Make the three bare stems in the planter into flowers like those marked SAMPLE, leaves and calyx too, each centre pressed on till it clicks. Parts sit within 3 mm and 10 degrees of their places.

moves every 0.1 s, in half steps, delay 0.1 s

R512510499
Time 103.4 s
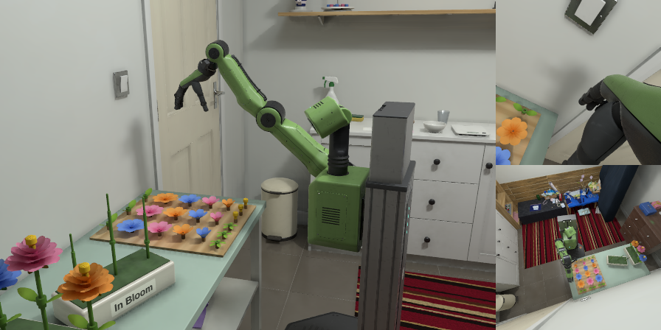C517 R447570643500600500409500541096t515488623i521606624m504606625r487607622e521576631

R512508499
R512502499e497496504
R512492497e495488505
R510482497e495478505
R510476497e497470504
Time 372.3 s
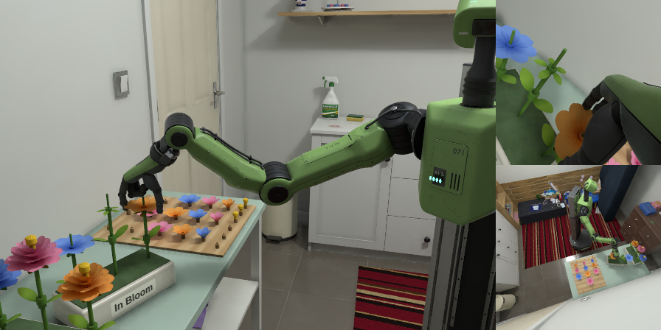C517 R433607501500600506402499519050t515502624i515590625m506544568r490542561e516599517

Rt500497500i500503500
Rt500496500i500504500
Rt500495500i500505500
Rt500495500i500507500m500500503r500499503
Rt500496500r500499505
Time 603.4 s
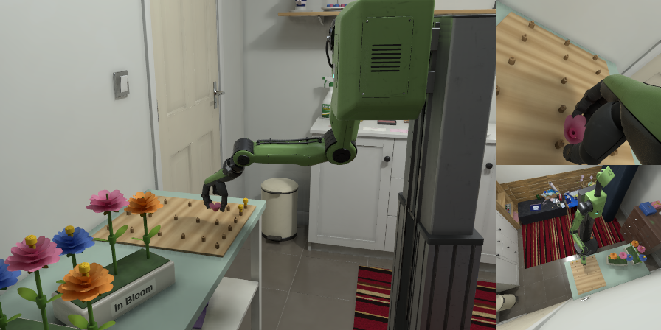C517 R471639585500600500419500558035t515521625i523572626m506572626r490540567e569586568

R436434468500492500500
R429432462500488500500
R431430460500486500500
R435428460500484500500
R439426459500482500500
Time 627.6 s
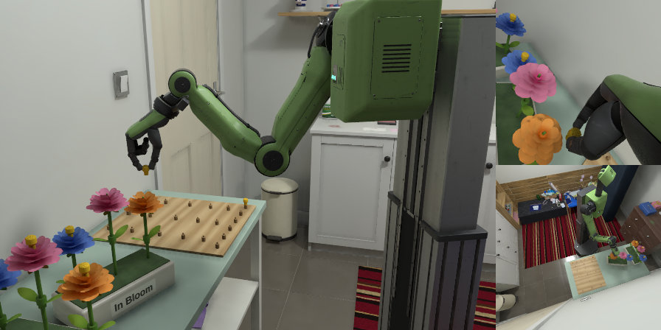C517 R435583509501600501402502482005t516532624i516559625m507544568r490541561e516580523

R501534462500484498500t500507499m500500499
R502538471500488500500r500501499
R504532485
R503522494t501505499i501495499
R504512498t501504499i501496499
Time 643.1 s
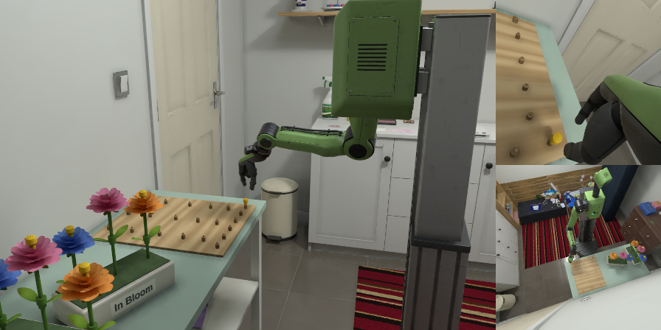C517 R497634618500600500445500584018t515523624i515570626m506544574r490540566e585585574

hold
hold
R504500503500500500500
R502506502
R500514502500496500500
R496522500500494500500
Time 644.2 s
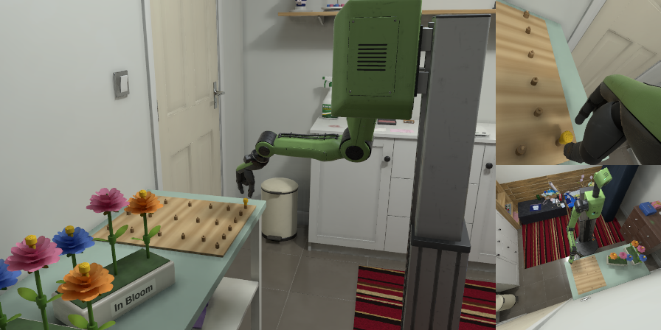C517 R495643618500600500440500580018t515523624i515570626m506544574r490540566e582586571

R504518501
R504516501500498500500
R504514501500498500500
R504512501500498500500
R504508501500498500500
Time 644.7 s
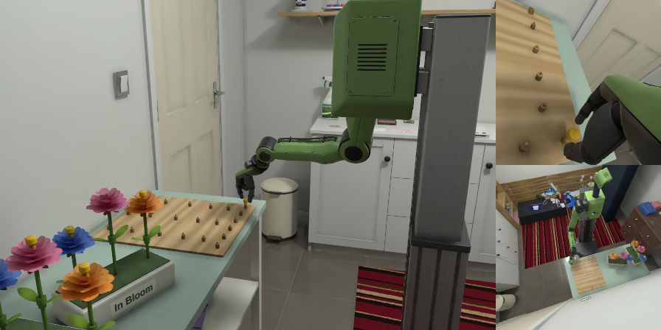C517 R495647618500600500438500578018t515523624i515570626m506544574r490540566e582586570

hold
hold
Rt500505500i500494500
Rt500506500
Rt500506500i500493500
Rt500505500i500495500
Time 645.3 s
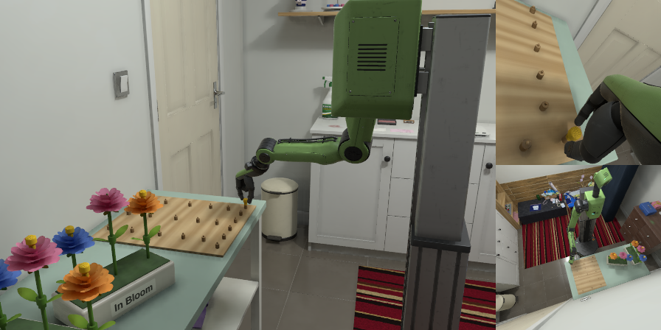C517 R495647618500600500438500578013t515527625i515566626m506544574r490540566e581586570

Rt500504500
Rt500503499i501495499
Rt500505499i501492498m500500497r500501498
R506494501t500504499i501494498r500500497
R506490501500502500500m500500497r500500497
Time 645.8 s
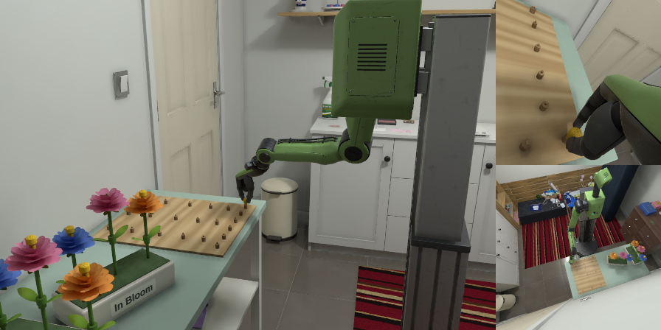C517 R495647618500600500438500578005t515531624i516560626m506544573r490541564e582586570

R504486501m500500497r500500497
R504484501500502500500t500505499m500500497r500501498
R502478504500502500500
R504474503500504500500
R500462502500506500500
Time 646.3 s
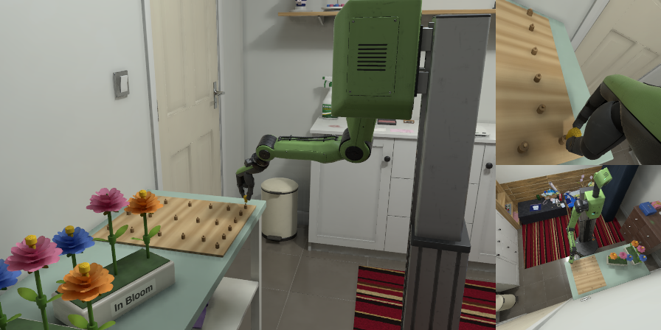C517 R495644618500600500439500579006t515531625i516560625m507544569r490541561e582586571

R496452499m500500499r500500499
R475442491500498500500t501505498
R453440480500492500500
R436438472500486500500
R430438468500482500500
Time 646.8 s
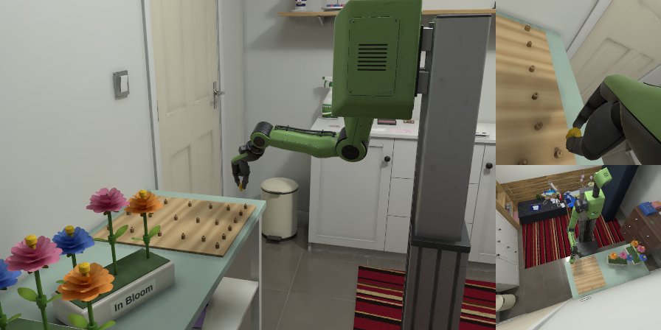C517 R489632616500600500439500579005t515532624i516560625m507544568r490541560e578586572

R429438466500480500500t501505499i501495499m500500499
R433434464498480500500
R435430462498480500500t501506499
R439428461500478500500i500494498r500501499
R442428459500478500500
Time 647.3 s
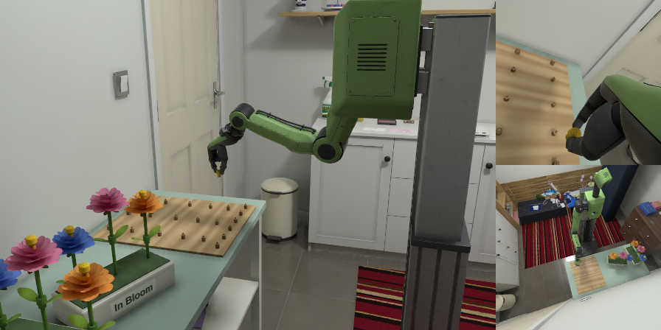C517 R469614605501600500425500567005t516532624i516560626m507544567r490541560e557584567

R444426459500478500500
R448424456498478502500
R452422456498478502500
R458420453498478500500
R462418452500478500500
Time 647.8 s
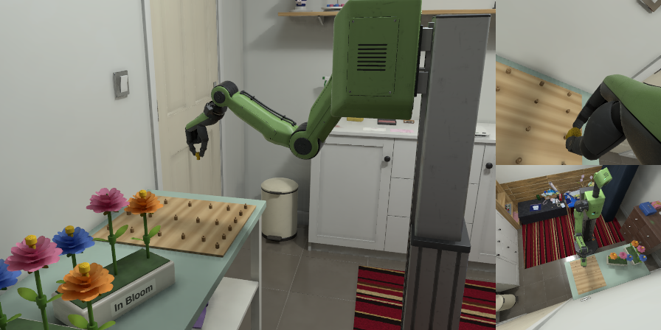C517 R454594594500600501414500551005t516532624i516559625m507544567r490542559e540579562

R468422452500478500500
R472426453500480500500
R479434458498482500500
R483446464498486500500
R491462473498490500500
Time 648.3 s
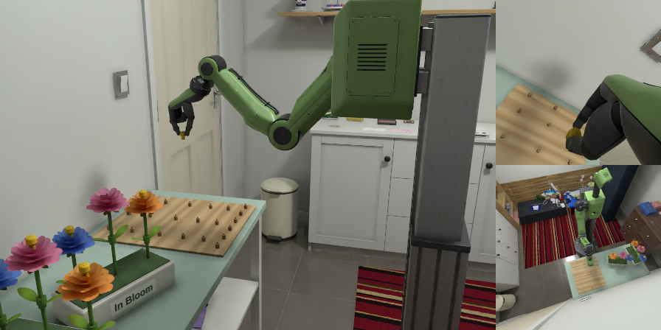C517 R447577584500600501407500536005t516532624i516559625m507544567r490542559e528572558

R496474482500494500500
R501488490500496500500
R501494494
hold
hold
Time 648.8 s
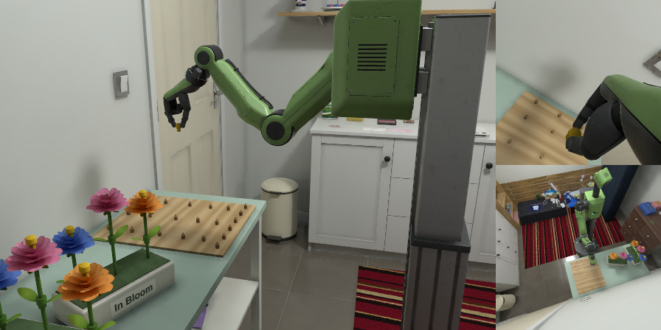C517 R445571580501600500405500531005t516532624i516559625m507544567r490542559e524569556

hold
hold
R504502498
R502504498
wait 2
R504500498
hold
B500500502
B500500511
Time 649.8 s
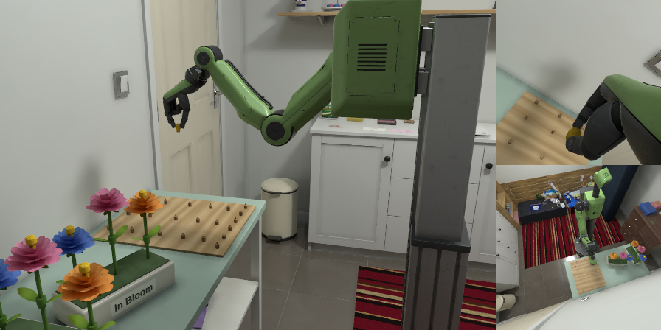C517 R445571580500600500405500531005t516532624i516559625m507544567r490542559e524569556

B500500526
R501500496 B500500541
B500500554
R501500494 B500500564
B500500572
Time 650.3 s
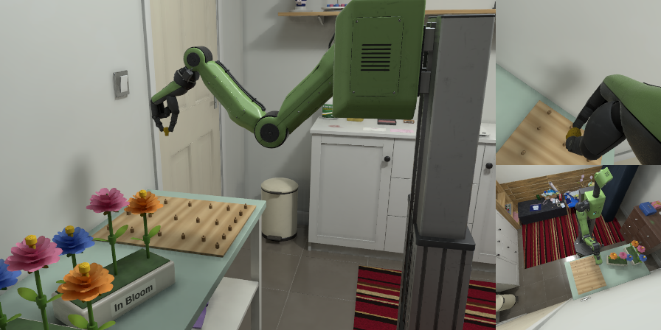C517 R435571561500600500402500519005t516532624i516559625m507544567r490542559e515569546

B500500577
R504500498 B500500580
B500500579
B500500573
R504500500500500502500 B500500567
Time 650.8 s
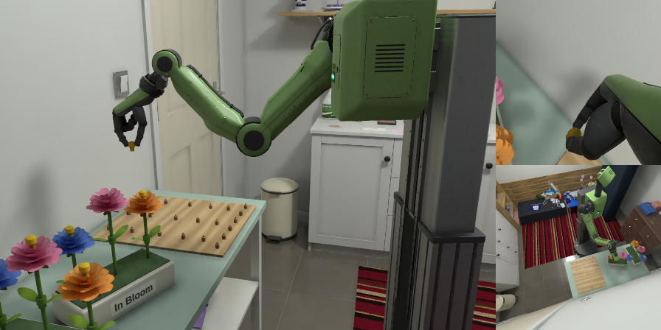C517 R421571518501600500400501491005t516532624i516559625m507544567r490542559e503569526

B500500557
R504500501500500500500 B500500544
B499500529
B499500516
R505500505
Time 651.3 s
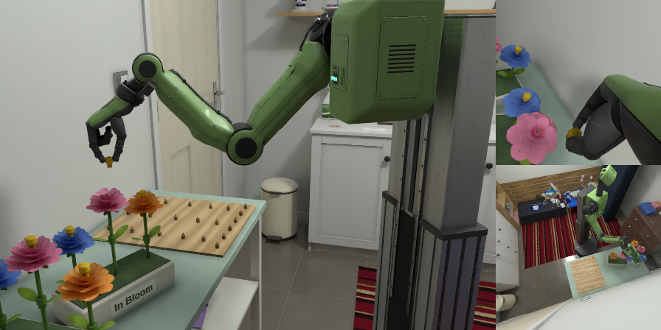C517 R419571491500600500403500475005t516532624i516559625m507544567r490542559e499569514

R504500503
hold
hold
R505504495502496500500
R507508489504492500500
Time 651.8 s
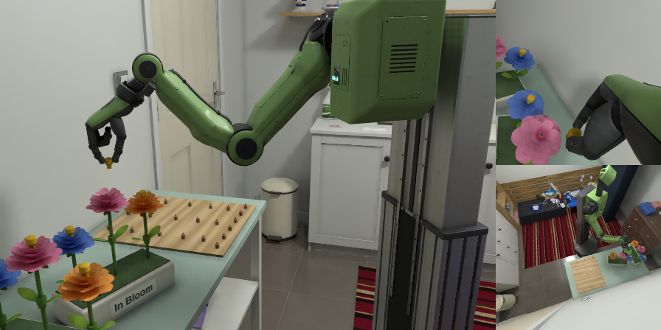C517 R419571491500600500403500475005t516532624i516559625m507544567r490542559e499569514

R507514477504486498500
R506520467504484498500
R506530465504484498500
R504538469502486500500
R505536479
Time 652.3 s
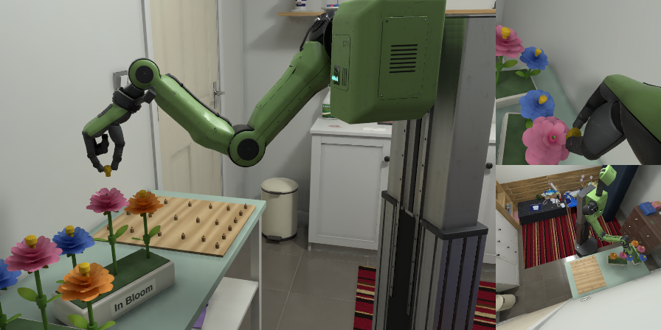C517 R420576485502600504407503463005t516532624i516559625m507544567r490542559e501570510

R505528489
R506516497
hold
hold
hold
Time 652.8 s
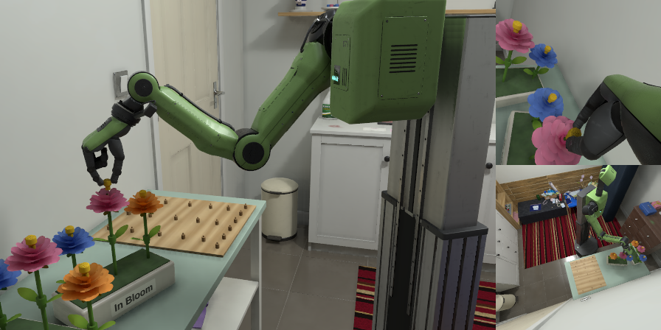C517 R420581483501600504408503461005t516532624i516559625m507544567r490542559e503571509

hold
hold
R505500495
hold
hold
R506500497500500500500
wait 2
R502504498
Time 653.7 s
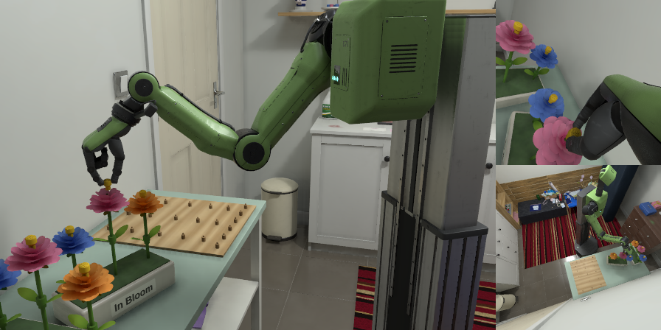C517 R420581483502600504408503461005t516532624i516559625m507544567r490542559e503571509

R500510500500502500500
R498512500
R500510500
R502508498
R504508498
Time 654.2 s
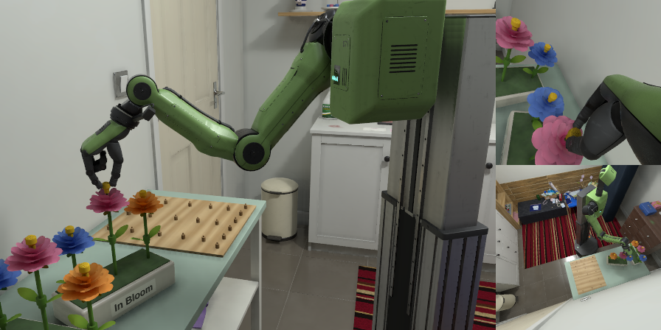C517 R419584483502600504408503462005t516532624i516559625m507544567r490542559e503572510

R504506500
R506504499
R506504499
hold
R504500498
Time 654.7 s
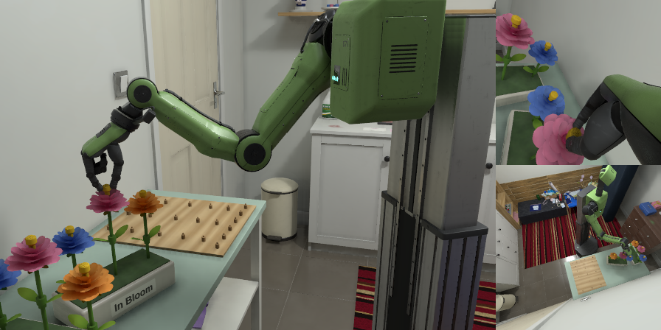C517 R419585483502600504408503462005t516532624i516559625m507544567r490542559e503572510

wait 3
R506502497t500508498i501493498
R506506497t500515496i502487496m500500499
R506510497t501520493i503481493m500500498r500500499
R504512500m500500497r500500498
R504514500t502520493i503480493r500501498
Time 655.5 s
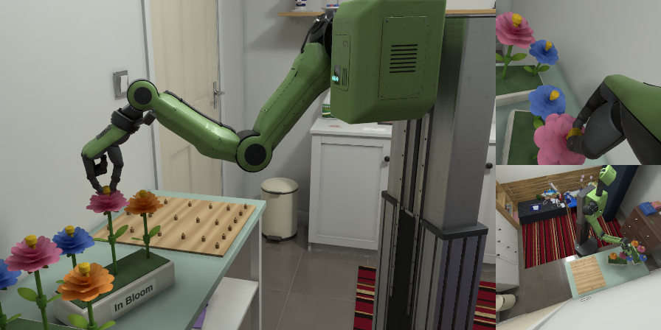C517 R419586483501600504408503462003t515533624i516559625m507544565r490542558e504572510

R504518500m500501498r500501498
R504522500i504480492
R504526500t503518494i504481493
Rt503517494i503483493m500500499
Rt501516495
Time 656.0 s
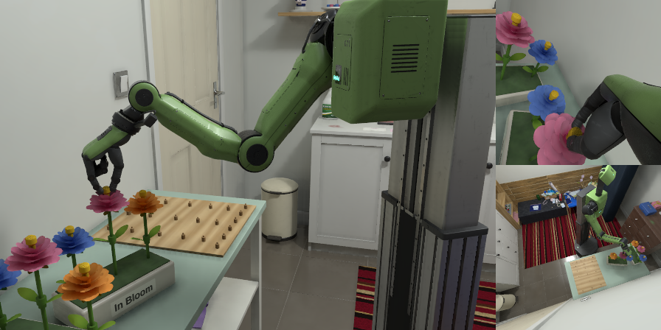C517 R419586483500600503408501462004t515533624i518559626m507545563r490543556e504573510

R504518498t501515495
R504510498t502518494i503481493
R504504500t503519493i504480492
R504500500
R506500497
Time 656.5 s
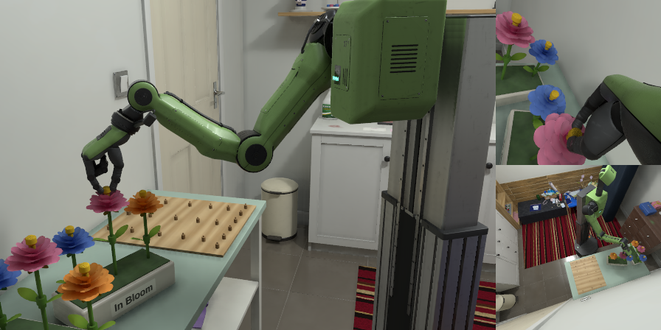C517 R419586483501600504408503462004t516533624i520558626m507545563r490543556e504573510

R505500495
hold
hold
hold
Rt504519494
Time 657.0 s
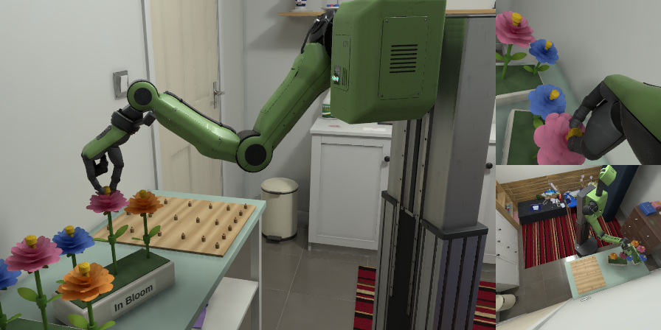C517 R419586483502600504408503462003t514533624i521557625m507545563r490543556e504573510

hold
R503500496
Rt505515495i497485494
Ri497486494
Rt506515496i498487495
Rt507516495
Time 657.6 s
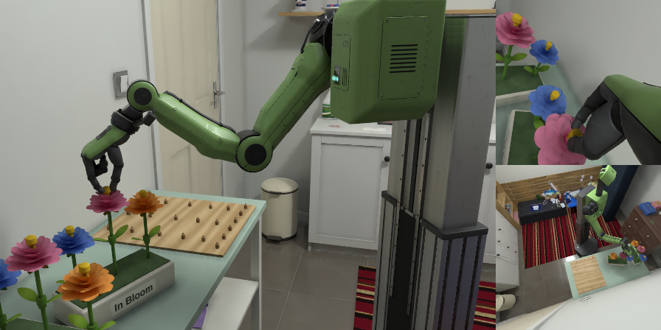C517 R419586482502600504408503461004t513532624i516557625m507545562r490543556e504572510

Rt507513497i501491497
R504498500t506510498i501493498
Rt505508498i501494498m500500501
R504496500t503506498i501495498m500500502r500499501
R504494500t502505499i501496499m500499503r500499502
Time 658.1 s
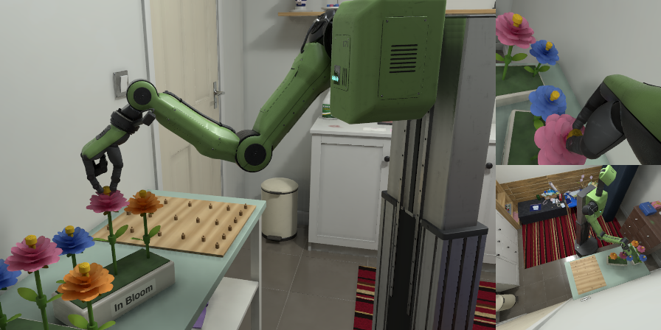C517 R419586482502600504408503461005t516532625i516558626m507545563r490543556e504572510

R504492500t500504499i500496499m500499503r500499503
Ri500496499m500499503r500499503
R506494499m500500503
Rt499503499i500497499m500500503r500499502
hold
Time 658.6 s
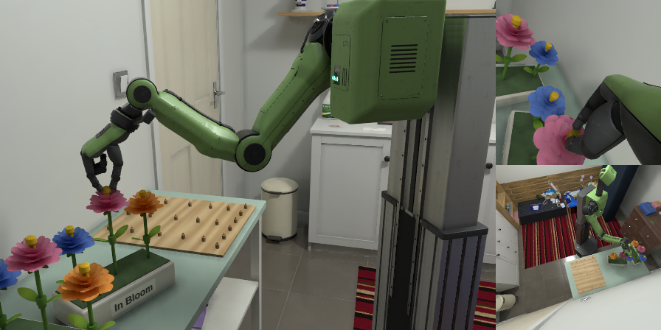C517 R419584483502600503408503462004t516532624i516559626m507544568r490541560e503572510

Rm499500502r500500502
hold
Rt499501500
R506502499m500500501
hold
Rr500499501
R506502499
hold
Ri500498500
Ri500499500
Rt500499500i500501500
Rt500497500i500502499
Rt500496500i500503499
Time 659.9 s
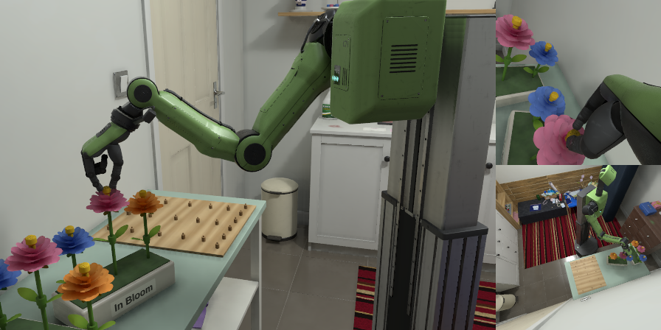C517 R419584483502600504408503462004t516533624i516560626m506544571r490540563e503572510

Rt500495500i499504500
Rt500496500i499508500m500500502r500500501
Ri500506500r500500502
R504500498i500503500m500500502r500500502
Rm500500502r500500502
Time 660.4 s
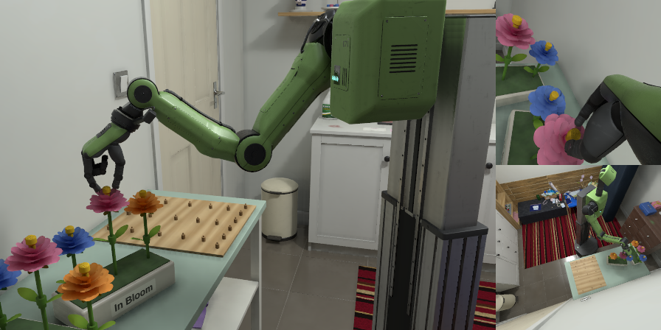C517 R419585483502600504408503462014t515527624i515568625m506544573r490540564e503572510

R504498498
R504490498
R504482498
R506476497
R506472497
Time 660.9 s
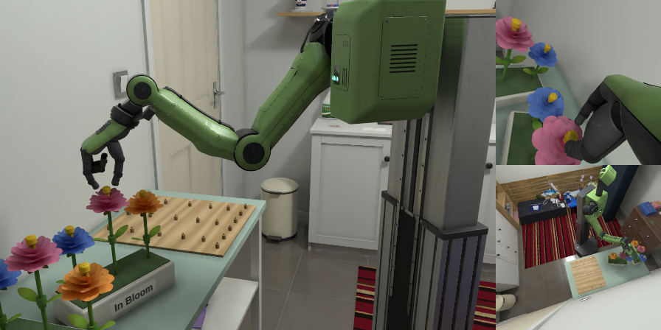C517 R419582483502600503408503462014t515527624i515568626m506544574r490540566e502571509

R504462498
R502454498
R502442498
R504434498
R504436498
